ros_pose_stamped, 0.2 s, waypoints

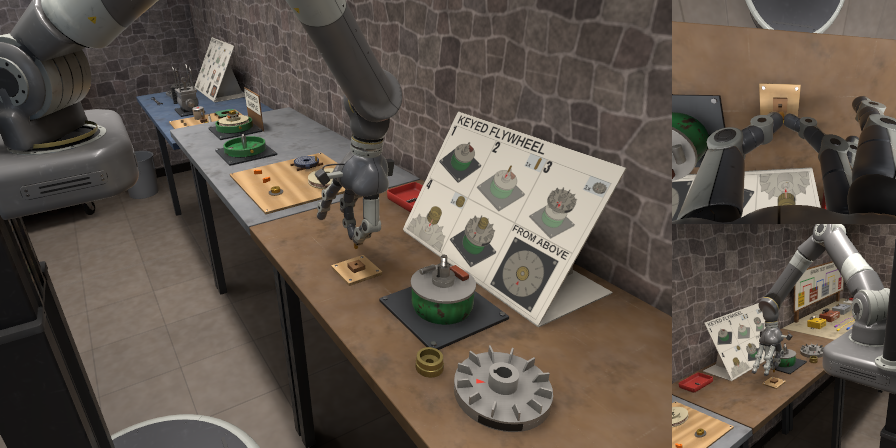R 541 -98 96, -12 9 -99, -2 100 10, 0, tips 0 -14 175, 30 97 175, 0 9 177, -30 105 172. Base. Camera 135 -928 606, 35 81 -47, 90 -43 -6
pose: {position: {x: 0.5408, y: -0.0977, z: 0.0958}, orientation: {x: 0.014, y: -0.997, z: -0.047, w: 0.060}}
gripper: {position: 0.0000}
thumb: {thumb_x: 0.0000, thumb_y: -0.0136, thumb_z: 0.1746}
index: {index_x: 0.0303, index_y: 0.0973, index_z: 0.1752}
middle: {middle_x: 0.0000, middle_y: 0.0091, middle_z: 0.1772}
ring: {ring_x: -0.0303, ring_y: 0.1048, ring_z: 0.1724}
base: {forward: 0.0000, left: 0.0000, turn_left: 0.000}

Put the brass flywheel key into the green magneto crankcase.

pose: {position: {x: 0.5527, y: -0.1365, z: 0.1638}, orientation: {x: 0.013, y: -0.997, z: -0.048, w: 0.062}}
thumb: {thumb_x: 0.0000, thumb_y: 0.0101, thumb_z: 0.1616}
index: {index_x: 0.0303, index_y: 0.0948, index_z: 0.1761}
middle: {middle_x: 0.0000, middle_y: -0.0274, middle_z: 0.1538}
ring: {ring_x: -0.0303, ring_y: 0.1076, ring_z: 0.1705}
base: {forward: 0.0005, left: 0.0000, turn_left: -0.001}
